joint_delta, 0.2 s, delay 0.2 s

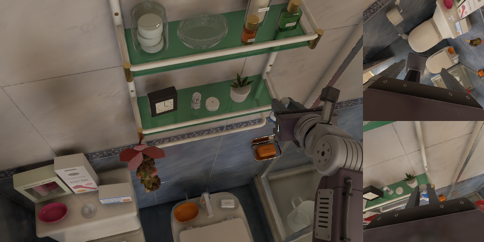R joints 67 11 66 14 55 -18, 308 -646 621, 47 -60 -65, -79 -61 0, 22. L joints -36 37 33 0 110 36, 402 -67 489, 0 0 -100, 0 -100 0, 110. Torso joints 711. Camera 307 -176 1303, 23 -40 -89, -85 -53 2

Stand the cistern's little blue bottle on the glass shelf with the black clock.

R486534455473501536497 L500505489500506500500
